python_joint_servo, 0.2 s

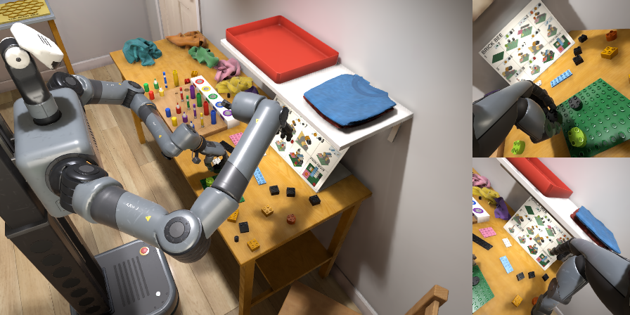R joints 66 74 -43 94 -97 73 -163, 603 -196 339, -1 1 -100, 96 30 0, 96, tips 17 -13 122, 29 106 123, 6 107 125, -18 107 121. L joints 47 37 -72 115 18 -86 86, 510 1 72, 0 1 -100, -100 -2 0, 23, tips 17 -28 123, 25 -67 124, 6 -67 124, -13 -41 58. Torso joints 611. Base. Camera 194 -824 1045, 30 62 -72, 90 -43 1
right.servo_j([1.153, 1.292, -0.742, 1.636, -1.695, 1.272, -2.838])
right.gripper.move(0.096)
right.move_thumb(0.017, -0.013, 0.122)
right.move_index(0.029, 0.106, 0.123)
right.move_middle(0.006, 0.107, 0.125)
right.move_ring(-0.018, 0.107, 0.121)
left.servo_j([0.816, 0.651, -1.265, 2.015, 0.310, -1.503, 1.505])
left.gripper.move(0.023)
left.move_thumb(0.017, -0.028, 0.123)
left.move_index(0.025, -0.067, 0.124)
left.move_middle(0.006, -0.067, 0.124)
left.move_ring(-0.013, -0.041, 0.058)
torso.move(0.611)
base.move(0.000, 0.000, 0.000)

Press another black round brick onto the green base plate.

right.servo_j([1.155, 1.292, -0.741, 1.634, -1.693, 1.273, -2.839])
left.servo_j([0.876, 0.598, -1.289, 1.952, 0.356, -1.402, 1.404])
left.gripper.move(0.008)
left.move_thumb(0.020, -0.054, 0.114)
left.move_index(0.024, -0.053, 0.120)
left.move_middle(0.006, -0.053, 0.119)
torso.move(0.610)
